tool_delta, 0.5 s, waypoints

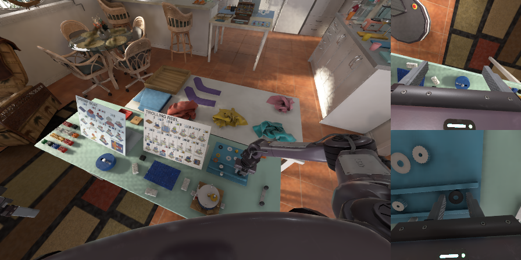R 276 829 308, 0 100 0, 93 0 -37, 41. L -559 496 68, 0 100 0, -98 0 20, 110. Base. Camera 852, 0 79 61, 100 0 0

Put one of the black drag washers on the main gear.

R499500504500500500484 L501500500500500500500 B500500500
